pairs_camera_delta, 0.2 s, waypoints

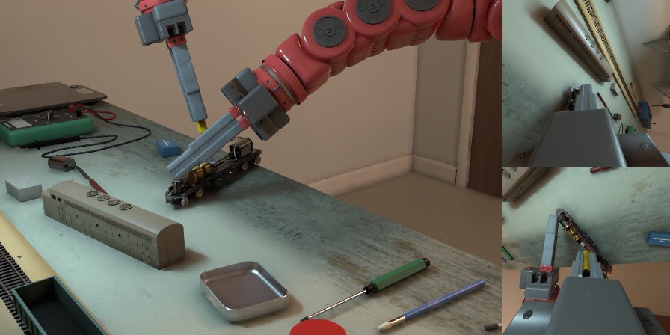R -70 -73 820, 28 94 18, -24 -11 96, 10. L -85 1 751, -76 65 -7, -63 -76 -14, 0. Camera 1140, -3 -95 -32

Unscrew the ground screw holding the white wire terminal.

R: position x=+0 y=+1 z=+0 rotation rx=-1.5 ry=-5.9 rz=-1.2 grip=-9 | L: position x=+0 y=+2 z=+1 rotation rx=+0.2 ry=+0.2 rz=-0.4
